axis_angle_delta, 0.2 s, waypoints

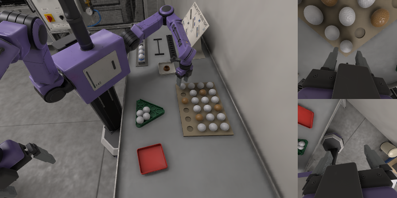R 407 -421 1224, 0 0 -100, 0 -100 0, 94. L 406 345 951, 0 -1 -100, -20 -98 1, 52. Base. Camera 704 -244 1623, -44 41 -80, 74 67 -7

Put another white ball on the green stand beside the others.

right position: 0.0 0.0 0.0
left position: 0.1 0.4 0.0; rotation: 0.33 0.10 0.94 1.2
base: 0.0 0.0 0.0
